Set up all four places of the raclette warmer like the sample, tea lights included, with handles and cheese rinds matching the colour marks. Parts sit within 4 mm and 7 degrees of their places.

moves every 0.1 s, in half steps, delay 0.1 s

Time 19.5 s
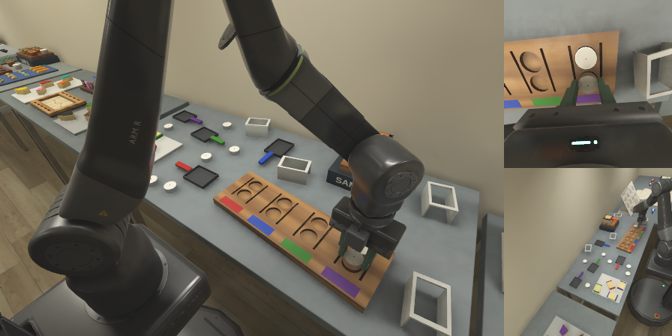C539 R546619320500600500573500432037e487489326

R497512501
R497514501
R498510499
R498506499500500500517
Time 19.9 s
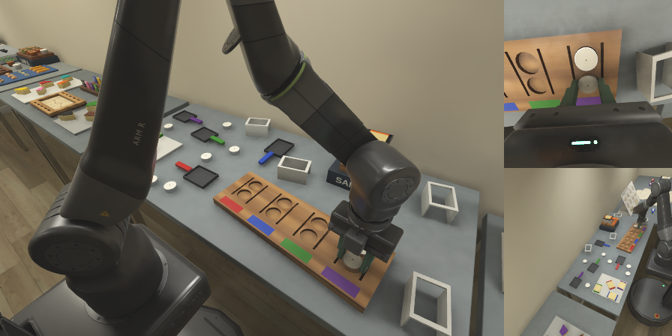C539 R545622320500600500573500432037e489490326

hold
hold
hold
hold
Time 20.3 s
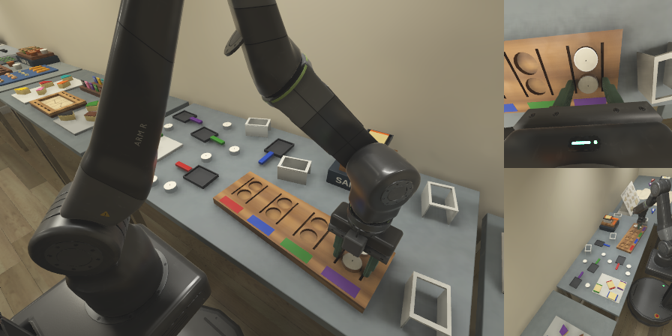C539 R545623320500600500573500432054e489490326

hold
R497486501
R495474502
R489466513
R482462528
R468472550
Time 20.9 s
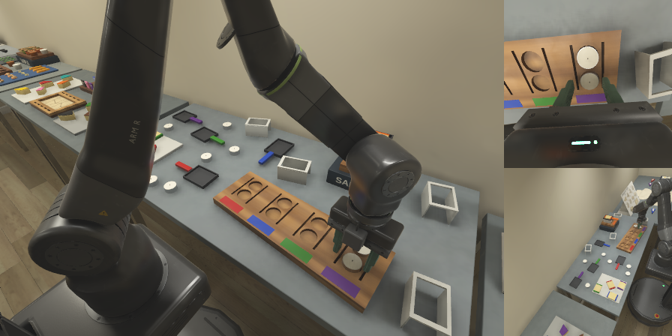C539 R544617322500600500573500432054e483487327

R455486569
R447496586
R443498593
R442500594
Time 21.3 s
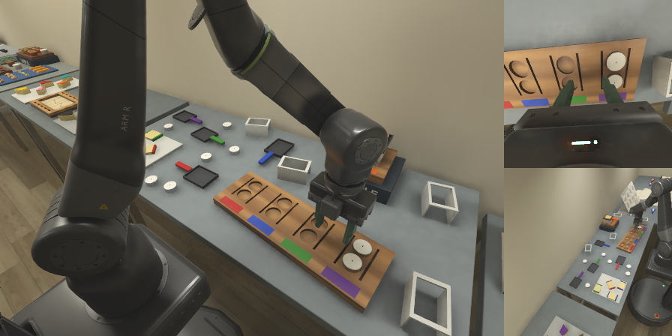C539 R536614336500600499573499432054e477484332

R442500596
R440498596
R440498596
R442500594
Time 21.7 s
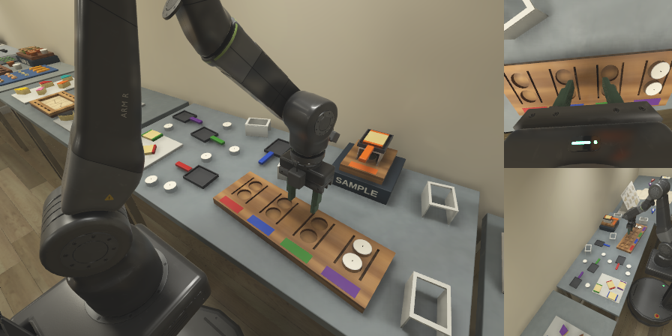C539 R522614360501600499573499432054e467482344

R442500594
R442500596
R442500596
R442500594
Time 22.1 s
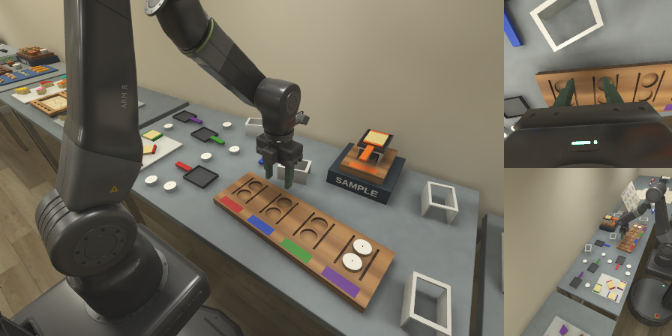C539 R509614381501600499573499432054e460483353

R442498594
R442498594
R444500597
R444500595
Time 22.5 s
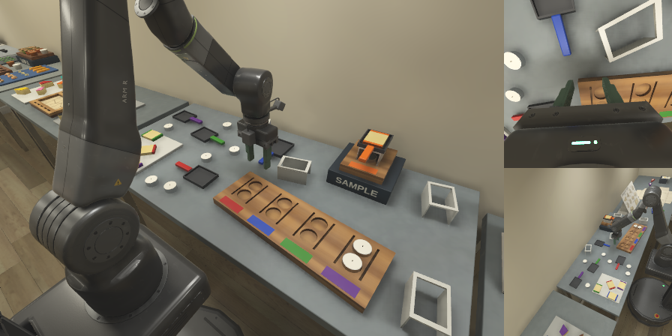C539 R496614403501600499573499432054e453485362

R443498593
R447500587
R451500582
R458504566
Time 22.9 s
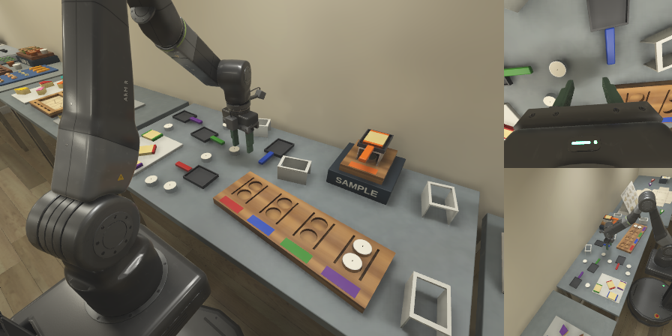C539 R484615423501600499573499432054e447489372

R468510550
R481518531
R490524516
R496518507
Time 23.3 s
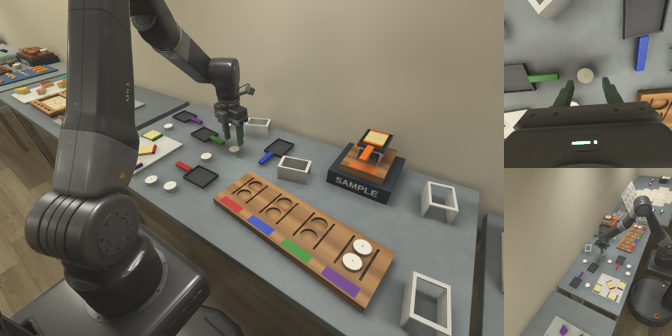C539 R478617433500600499573499432054e446492377

R498510499
hold
hold
R501498498
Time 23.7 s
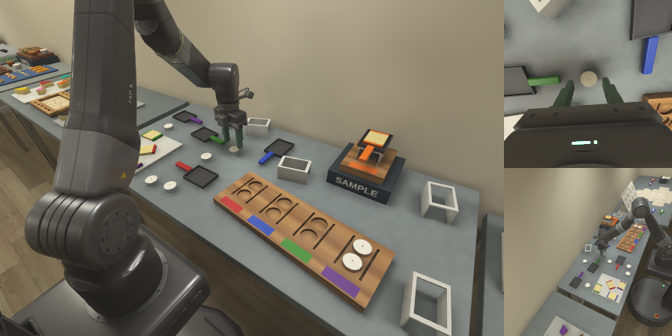C539 R477620434500600500573500432054e446494379

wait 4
R501498496
hold
hold
hold
R499510496
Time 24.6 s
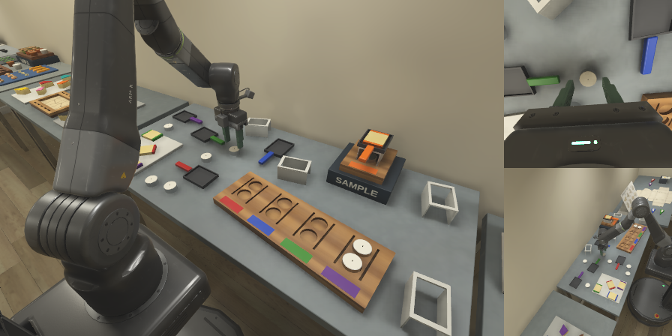C539 R478620434500600500573500432054e446494379

R500520494
R501526496
R501526498
R499518497
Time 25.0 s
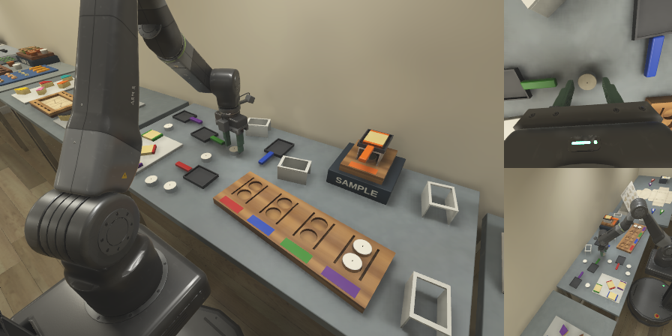C539 R478626433500600499573499432054e447496382

R499508497
hold
hold
R501498498502500501480
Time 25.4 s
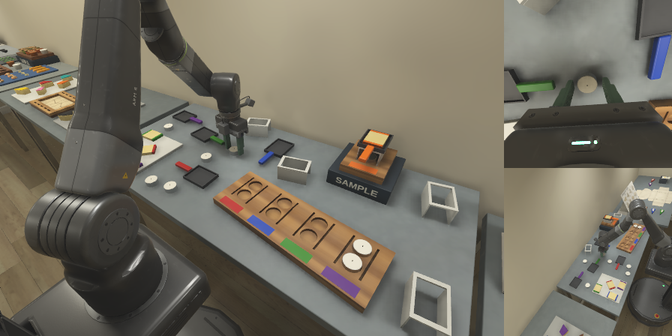C539 R478627433500600500573500432054e447497383

hold
R501498498500500500500
hold
hold
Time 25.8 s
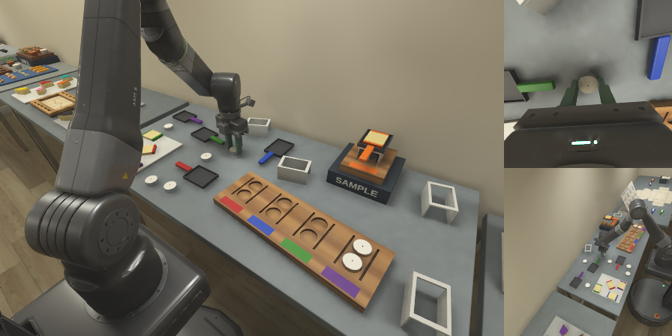C539 R478627433500600500573500432037e447497383

R499500497
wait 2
R502488494
R506474487
R516456472
R528444455
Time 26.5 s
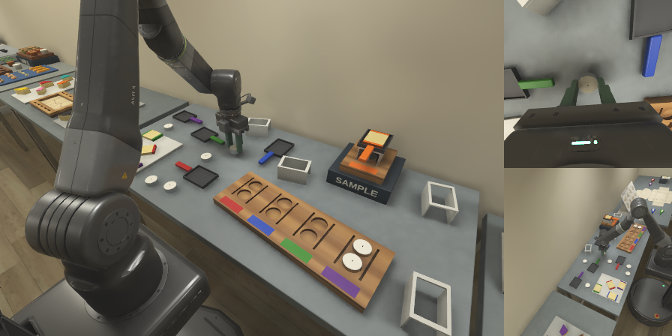C539 R480622430500600500573500432037e447493378

R541450436
R550468422
R554486415
R554496415
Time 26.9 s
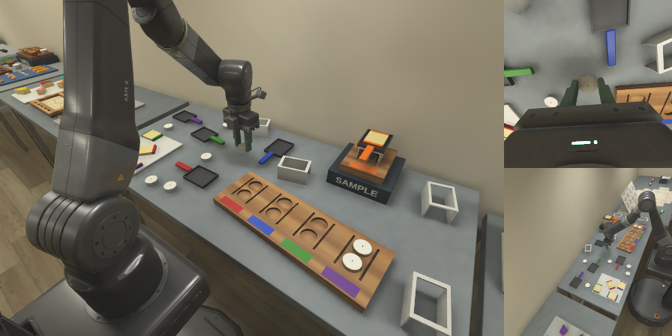C539 R490614414500600500573500432037e451487366

R553498413
R553498413
R555498413
R555498413
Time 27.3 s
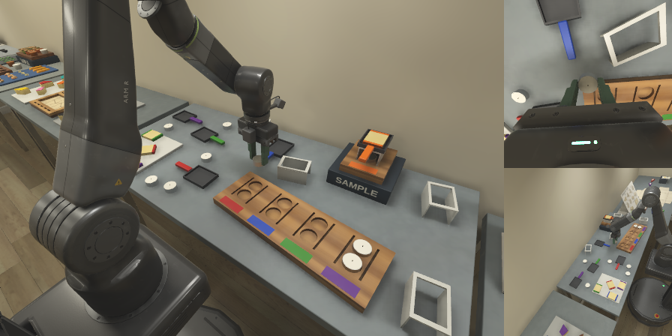C539 R502614395500600500573501432037e457484357

R553500413
R553500413
R554498415
R554498415
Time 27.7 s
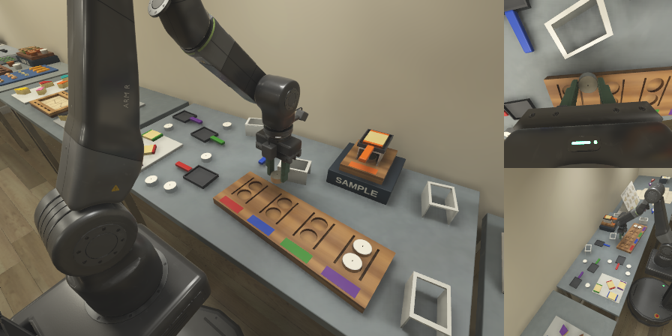C539 R515614376500600501573501432037e464483349

R553498414
R553500414
R551500420
R546500427
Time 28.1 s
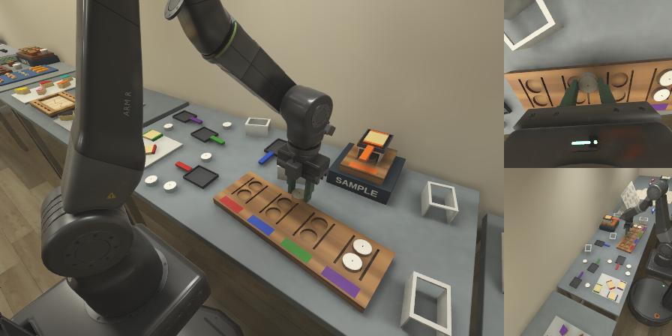C539 R527614358500600501573501432037e471483342

R538502439
R527508452
R517516470
R510520484
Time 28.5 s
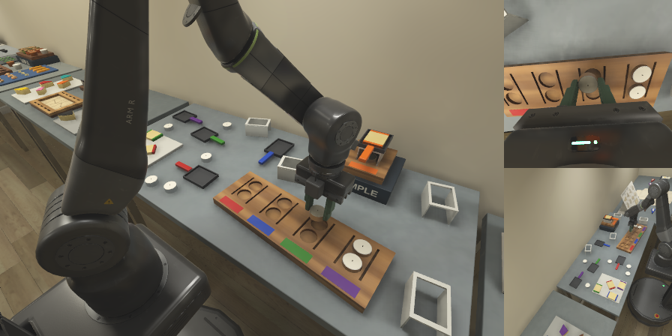C539 R534616347500600500573500432037e477485338

R504516493
R499508497
R498502499
hold
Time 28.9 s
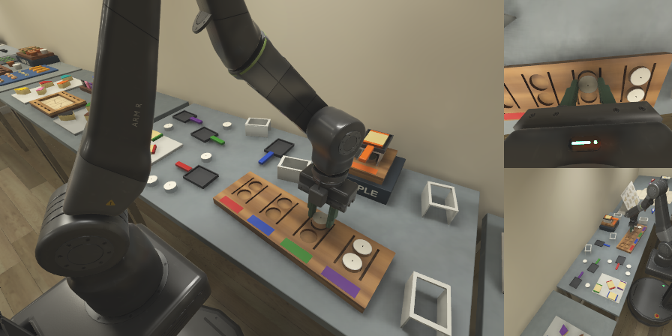C539 R534619346500600500573500432037e479486338

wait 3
R496498501
R495498502
hold
hold
